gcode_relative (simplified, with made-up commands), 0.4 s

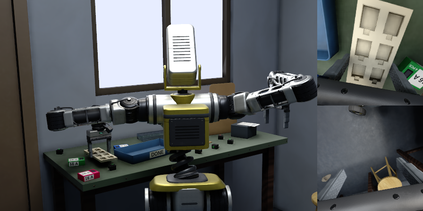R 159 -438 187, 0 0 -100, 90 43 0, 110. L 276 387 38, 0 0 -100, -51 86 0, 83. Base. Camera -1513 145 557, 99 -3 -16, -3 -100 -3

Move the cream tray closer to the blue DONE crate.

T2 G91 G1 X2.2 Y0.5 Z-9.6 A-0.3 B0.4 C0.1 S75.4
